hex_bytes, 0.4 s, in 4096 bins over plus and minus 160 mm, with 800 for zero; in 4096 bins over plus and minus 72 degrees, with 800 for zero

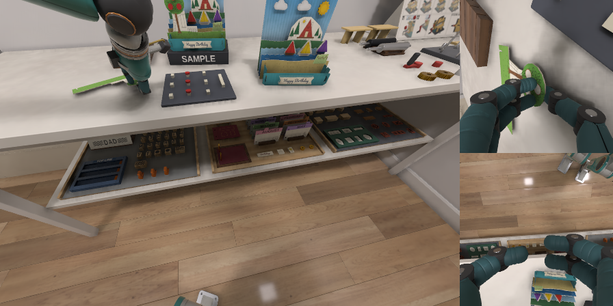R 307 -55 167, 0 100 0, -98 0 -18, 17, tips 0 -18 129, 12 16 131, -12 16 131. L -253 194 416, -46 71 53, 47 70 -53, 3, tips 0 12 147, 12 -8 146, -12 -8 146. Base. Head 18 50. Camera 219, 0 77 64, 100 0 0

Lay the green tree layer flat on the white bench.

800800800800800800DE6800800800800800800800800800800800800800800800E9A80084380A8007C17EE8007C17EE800800800800800
